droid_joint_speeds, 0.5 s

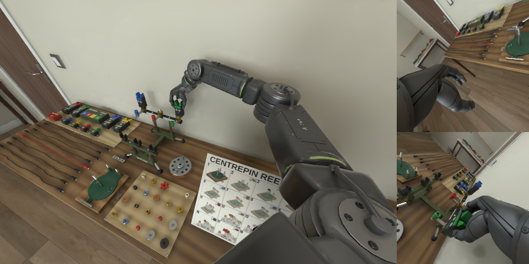R joints 88 43 -84 63 98 -59 -19, 671 -257 1095, -1 0 -100, 81 59 -1, 29, tips 12 18 104, 20 59 105, 5 59 106, -9 36 47, -18 35 43. L joints 109 94 -116 122 60 -57 45, 445 409 1042, -1 0 -100, -99 -15 1, 44, tips 12 -11 105, 20 -67 105, 6 -68 105, -8 -34 55, -18 -33 50. Torso joints 799. Base. Head -30 43. Camera 126 -41 1474, 63 -37 -68, -51 -86 0

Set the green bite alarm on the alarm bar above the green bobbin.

[-0.01, -0.06, 0.02, -0.10, 0.00, -0.01, -0.03, 0.82, 0.000, 0.000, 0.000, 0.000, 0.000, 0.000, 0.000, 0.000, 0.000, 0.000, 0.000, 0.000, 0.000, 0.000, 0.000, 0.00, 0.00, 0.00, 0.00, 0.00, 0.00, 0.00, 0.45, 0.000, 0.000, 0.000, 0.000, 0.000, 0.000, 0.000, 0.000, 0.000, 0.000, 0.000, 0.000, 0.000, 0.000, 0.000, 0.000, 0.000, 0.000, 0.000, 0.00, 0.00]
